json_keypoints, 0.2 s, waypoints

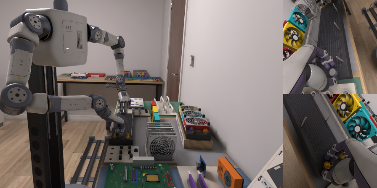R 388 -28 845, 0 0 -100, 50 86 0, 25, tips 15 27 124, 24 66 125, 6 66 125, -10 40 66, -21 39 60. L 240 337 847, 0 0 -100, -70 72 0, 25, tips 15 -26 124, 24 -66 126, 7 -67 125, -10 -40 66, -21 -39 60. Base. Camera 888 -906 1299, -37 90 -22, 92 39 3
{"right": {"points": [387.5, -27.7, 964.9, 376.5, -47.0, 844.9, 399.1, -8.4, 844.9], "thumb": [15.1, 26.7, 124.4], "index": [23.7, 66.4, 125.4], "middle": [6.4, 66.4, 125.4], "ring": [-9.8, 40.2, 66.4], "little": [-21.1, 39.3, 59.5]}, "left": {"points": [240.3, 337.2, 967.4, 224.4, 352.9, 847.3, 256.1, 320.4, 847.5], "thumb": [15.2, -26.1, 124.2], "index": [23.9, -66.3, 125.6], "middle": [6.7, -66.8, 125.2], "ring": [-9.7, -39.9, 66.1], "little": [-21.5, -38.7, 59.6]}, "base": [0.0, 0.0, 0.000]}

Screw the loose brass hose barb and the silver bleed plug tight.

{"right": {"points": [386.9, -27.7, 964.9, 376.0, -47.0, 844.9, 398.6, -8.3, 845.0], "thumb": [15.5, 26.7, 124.4], "middle": [6.7, 65.9, 125.0], "little": [-21.7, 39.3, 59.5]}, "left": {"points": [239.1, 336.6, 966.5, 220.3, 349.0, 846.4, 258.1, 324.1, 846.5], "thumb": [15.2, -25.7, 124.5], "index": [23.9, -66.2, 125.6], "middle": [6.8, -66.9, 125.2], "ring": [-9.8, -39.9, 66.3], "little": [-21.0, -38.8, 58.9]}}
